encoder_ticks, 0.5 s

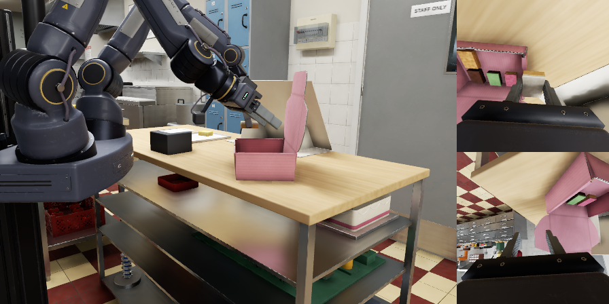R joints -55 47 -66 124 -48 -40 48, 536 -129 1011, 77 27 -58, -33 94 -1, 53. L joints -4 31 -5 99 -27 38 13, 530 225 965, 24 -1 -97, 8 100 1, 41. Torso joints 549. Base. Camera 400 -917 1103, 5 98 -20, 100 -5 1
1417,2579,1301,3461,1502,1598,2590,53,1998,2406,1989,3173,1745,2482,2190,41,549,0,0,2048

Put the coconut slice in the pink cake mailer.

1418,2578,1302,3461,1501,1598,2591,53,1813,2544,1969,3161,1694,2434,2437,38,549,0,0,2048
